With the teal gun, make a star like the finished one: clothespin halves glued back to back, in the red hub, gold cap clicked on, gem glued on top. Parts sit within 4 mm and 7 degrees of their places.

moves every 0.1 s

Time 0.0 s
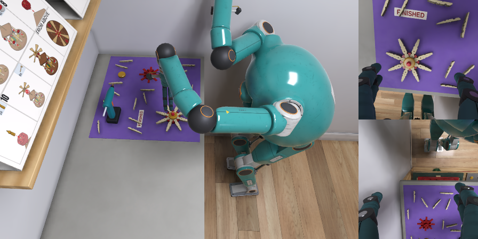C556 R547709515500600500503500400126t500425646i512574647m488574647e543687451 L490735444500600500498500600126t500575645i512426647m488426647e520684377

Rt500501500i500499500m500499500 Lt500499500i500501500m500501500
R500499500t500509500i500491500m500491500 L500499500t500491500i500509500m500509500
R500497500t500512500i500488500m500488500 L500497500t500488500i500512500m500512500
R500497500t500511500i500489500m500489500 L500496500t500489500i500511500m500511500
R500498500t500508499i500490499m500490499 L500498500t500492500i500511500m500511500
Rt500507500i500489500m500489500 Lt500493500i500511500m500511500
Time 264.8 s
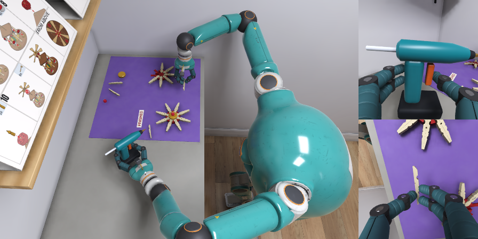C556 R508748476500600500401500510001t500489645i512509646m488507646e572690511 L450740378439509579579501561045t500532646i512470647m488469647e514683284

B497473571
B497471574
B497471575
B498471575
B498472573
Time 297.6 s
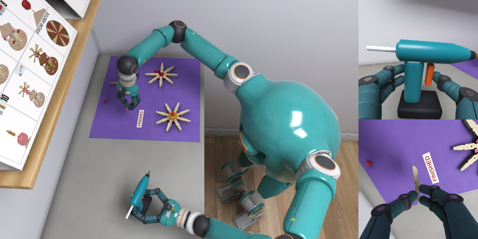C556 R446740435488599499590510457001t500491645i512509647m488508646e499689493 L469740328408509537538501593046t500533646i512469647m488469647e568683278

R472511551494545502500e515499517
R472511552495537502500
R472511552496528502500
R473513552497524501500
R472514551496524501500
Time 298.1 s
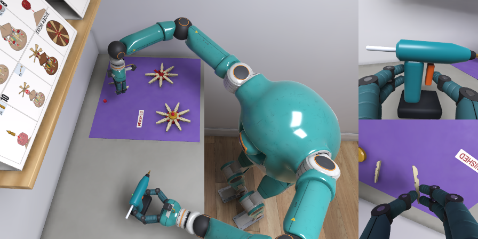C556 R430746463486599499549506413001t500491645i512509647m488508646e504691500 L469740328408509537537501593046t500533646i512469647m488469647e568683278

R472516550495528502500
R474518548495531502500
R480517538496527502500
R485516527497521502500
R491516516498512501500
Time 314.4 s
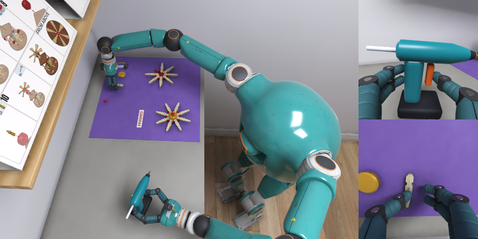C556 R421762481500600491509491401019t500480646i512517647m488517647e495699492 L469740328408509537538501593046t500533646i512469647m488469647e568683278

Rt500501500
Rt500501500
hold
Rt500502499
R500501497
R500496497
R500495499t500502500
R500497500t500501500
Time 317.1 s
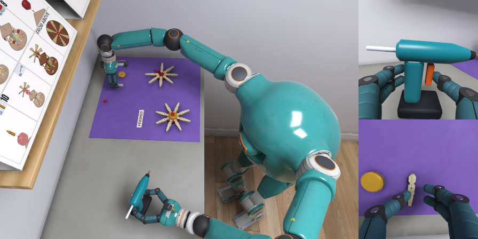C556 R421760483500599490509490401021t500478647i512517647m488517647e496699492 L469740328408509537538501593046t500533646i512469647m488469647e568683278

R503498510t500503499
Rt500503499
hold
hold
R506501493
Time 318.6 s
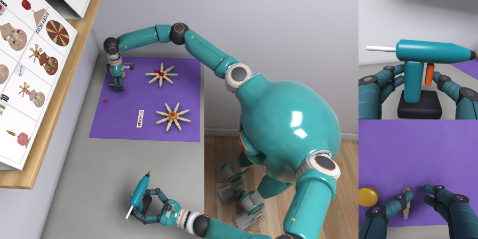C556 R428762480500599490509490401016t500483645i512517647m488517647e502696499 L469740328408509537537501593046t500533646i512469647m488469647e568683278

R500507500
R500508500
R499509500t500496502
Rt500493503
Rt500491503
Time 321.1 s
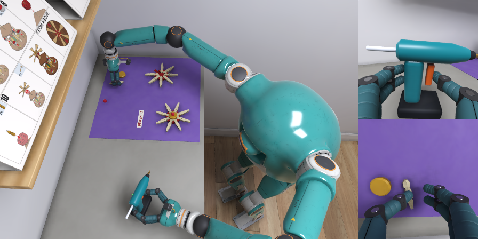C556 R424759485500599490510490401018t500481646i512517647m488517647e499698495 L469740328408509537537501593046t500533646i512469647m488469647e568683278

R502501501501490500500
R504500503502480500500
R506500504502467501500
R507501505502457501500
R508501506502452501500
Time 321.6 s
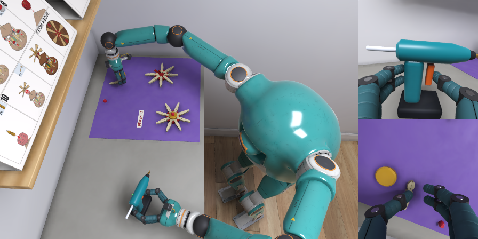C556 R427759487504600494560493420018t500482646i512517647m488517647e499698496 L469740328408509537538501593046t500533646i512469647m488469647e568683278

R508501506502451500500e502496502
R508501507502451499500
R508501506501451499500
R508502505501454498500
R507501505501460498500
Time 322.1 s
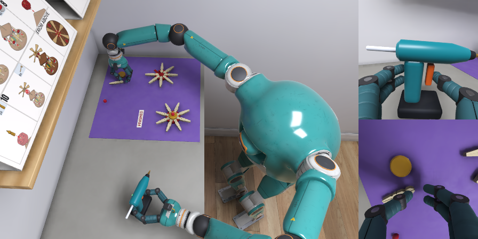C556 R431760490508600500600492495018t500482646i512517647m488517647e501697498 L469740328408509537538501593046t500533646i512469647m488469647e568683278

R505501504500471499500
R503500503500481499500
R502500501500490499500
hold
hold
hold
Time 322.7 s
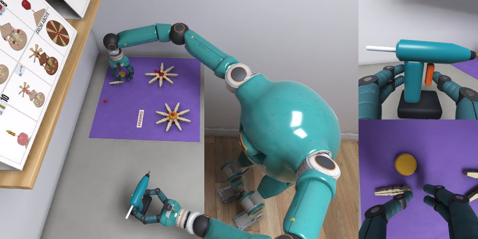C556 R432760492509600502598491520018t500482646i512517647m488517647e502697499 L469740328408509537538501593046t500533646i512469647m488469647e568683278

R498502500
R496505500
R497505500
R499504501
R500503501
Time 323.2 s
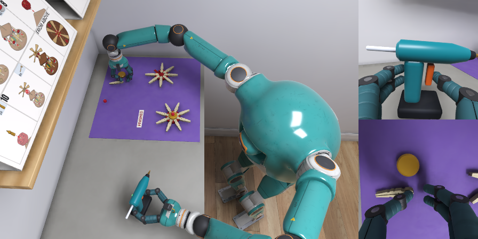C556 R431762492508600502598491520017t500482645i512517647m488517647e501698498 L469740328408509537537501593046t500533646i512469647m488469647e568683278

R500503502
R500505503
R500507502
R501507502
R501506501
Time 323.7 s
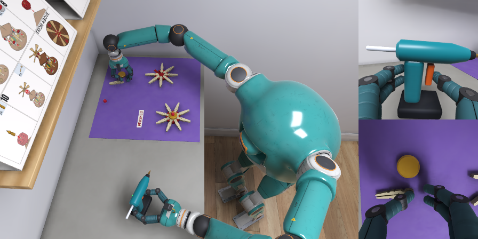C556 R431762492508600502598492520015t500485644i512517647m488517647e501698498 L469740328408509537537501593046t500533646i512469647m488469647e568683278

Rt500497502
Rt500495502
hold
Rt500493503
Rt500493503
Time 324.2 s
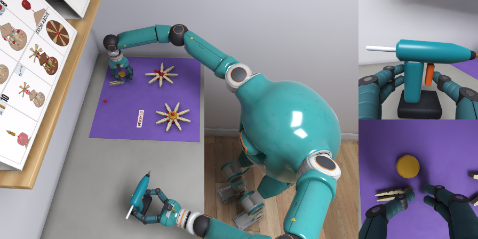C556 R431762492508600502598492520014t500485644i512517647m488517647e501698498 L469740328408509537538501593046t500533646i512469647m488469647e568683278

Rt500492503
Rt500492503
Rt500491503
hold
Rt500492503
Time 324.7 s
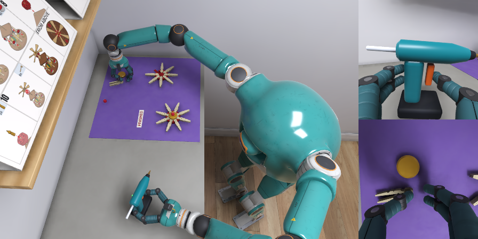C556 R431762492508600502598492520017t500483645i512517647m488517647e501698498 L469740328408509537538501593046t500533646i512469647m488469647e568683278

Rt500492503
hold
hold
Rt500493503
hold
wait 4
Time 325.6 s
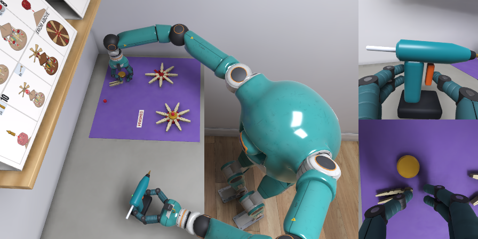C556 R431762492507600502598493520018t500481646i512517647m488517647e501698498 L469740328408509537537501593046t500533646i512469647m488469647e568683278

hold
hold
hold
Rt500494503
hold
hold
Rt500494502
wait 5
Rt500494501
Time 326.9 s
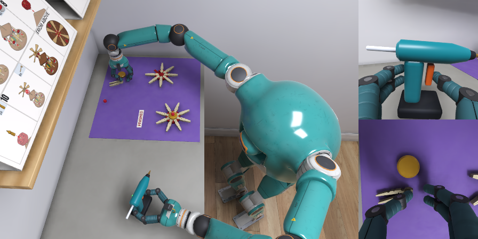C556 R431762492507600502598493520018t500482646i512517647m488517647e501698498 L469740328408509537537501593046t500533646i512469647m488469647e568683278

hold
hold
hold
hold
Rt500495502
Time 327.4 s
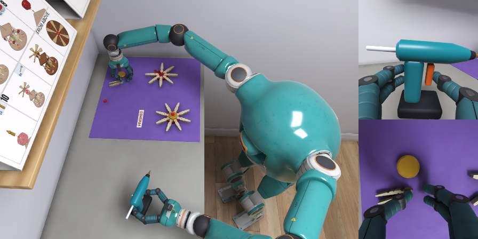C556 R431762492507600502598492520018t500481645i512517647m488517647e501698498 L469740328408509537537501593046t500533646i512469647m488469647e568683278

hold
hold
hold
Rt500496503
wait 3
Rt500496502
hold
Rt500496501
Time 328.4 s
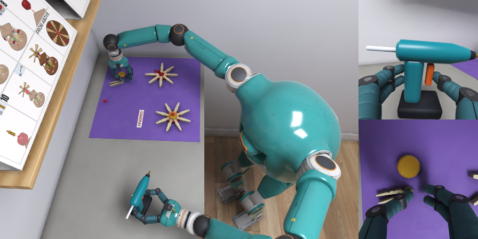C556 R431762492507600502598493520017t500482646i512517647m488517647e501698498 L469740328408509537537501593046t500533646i512469647m488469647e568683278

hold
hold
R501505501
R501503501
R501502500
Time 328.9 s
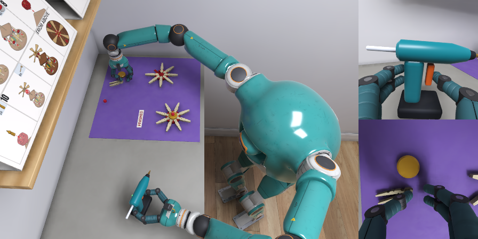C556 R431762492508600502598492520018t500482645i512517647m488517647e501698498 L469740328408509537538501593046t500533646i512469647m488469647e568683278

R500500500
R500496500
R500492500
R498491499499506501500t500501500
R494495498499515502500t500503499
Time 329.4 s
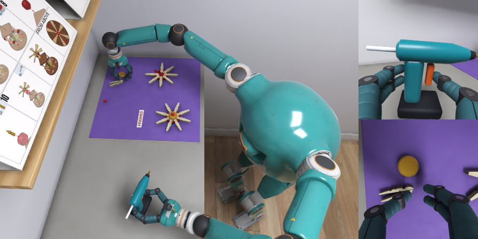C556 R431759492508600501598492517021t500479647i512517647m488517647e501697498 L469740328408509537537501593046t500533646i512469647m488469647e568683278

R488498496498526504500
R482501494496537505500
R479501493495544505500
R479501493494546504500
R479501492493546504500e493500490
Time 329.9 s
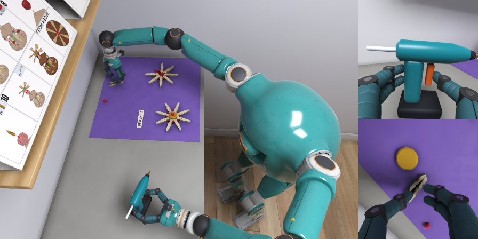C556 R420759488497600491583497444018t500481646i512517647m488517647e497699494 L469740328408509537537501593046t500533646i512469647m488469647e568683278

R478502492491546503500e493502490
R480501493491543502500
R482502494491540500500
R486501496492531500500
R490501496494520500500
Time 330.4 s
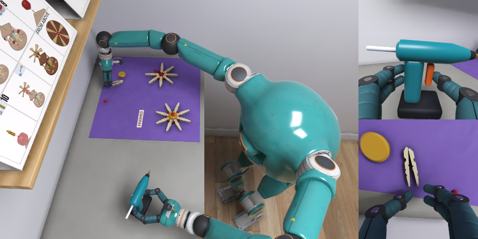C556 R410760484487597482528486405018t500481646i512517647m488517647e493701488 L469740328408509537537501593046t500533646i512469647m488469647e568683278

R495500499497511500500
R498500499
R500500500500501500500
R500500500
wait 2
R500503499
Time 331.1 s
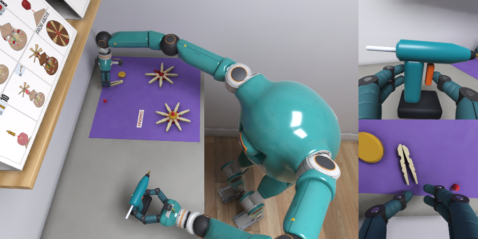C556 R409760484486597481521484404018t500481646i512517647m488517647e492702487 L469740328408509537537501593046t500533646i512469647m488469647e568683278

R500507498
R500509498
R500508499
R501506500
R503503501
